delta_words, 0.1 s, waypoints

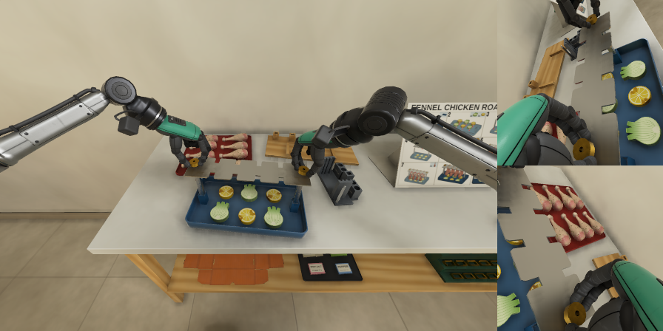R 148 315 350, 1 100 -1, -48 1 88, 20, tips 14 30 124, 24 65 125, 6 64 124, -10 40 59, -21 40 54. L -152 314 382, 0 100 1, -94 0 -35, 19, tips 17 -30 124, 23 -63 125, 7 -65 125, -9 -40 59, -21 -39 53. Base. Head 0 34. Camera 499, 0 65 76, 100 0 0

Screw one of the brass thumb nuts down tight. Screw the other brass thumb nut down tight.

R left 1 up 2 away 1 tipaway 1 cw 41 close 15t502508498i499495499m500498499r500501498l500501499 L right 2 up 1 away 1 cw 42 close 14t498490497i499504499m500505498r500500499l500499498 B500500500 E499500
